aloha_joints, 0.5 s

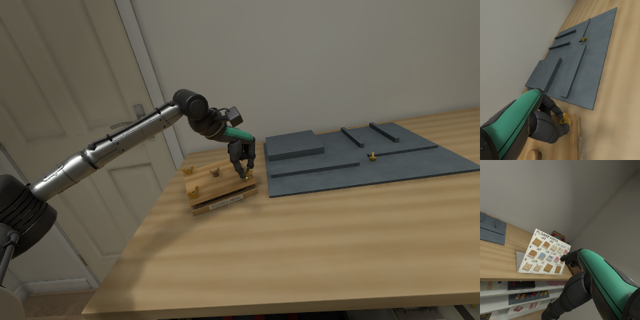R joints 133 84 -53 118 -94 91 -147, 449 -341 338, 43 0 -90, 90 0 43, 96, tips 15 -12 123, 21 106 124, 4 106 125, -13 107 122, -28 104 102. L joints 126 78 -95 98 86 -69 15, 588 391 69, -4 2 -100, -99 11 4, 3, tips 17 -33 125, 16 -58 126, 6 -45 65, -10 -42 57, -21 -41 52. Torso joints 113. Base. Head 39 11. Camera 216 58 332, 67 62 -42, 60 -78 -20
[2.208, 1.360, -1.661, 1.715, 1.509, -1.201, 0.262, 0.04, 0.017, -0.033, 0.125, 0.016, -0.058, 0.126, 0.006, -0.045, 0.065, -0.010, -0.042, 0.057, -0.021, -0.041, 0.052, 2.316, 1.463, -0.926, 2.061, -1.637, 1.596, -2.566, 1.00, 0.015, -0.012, 0.123, 0.021, 0.106, 0.124, 0.004, 0.106, 0.125, -0.013, 0.107, 0.122, -0.028, 0.104, 0.102, 0.113, 0.000, 0.000, 0.000, 0.680, 0.193]

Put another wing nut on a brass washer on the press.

[2.166, 1.292, -1.646, 1.472, 1.946, -1.246, -0.595, 0.00, 0.016, -0.042, 0.122, 0.017, -0.050, 0.124, 0.006, -0.045, 0.065, -0.010, -0.043, 0.057, -0.021, -0.041, 0.052, 2.316, 1.462, -0.927, 2.061, -1.638, 1.596, -2.565, 1.00, 0.015, -0.012, 0.123, 0.021, 0.106, 0.124, 0.004, 0.106, 0.125, -0.013, 0.107, 0.122, -0.028, 0.104, 0.102, 0.113, 0.000, 0.000, 0.000, 0.679, 0.193]
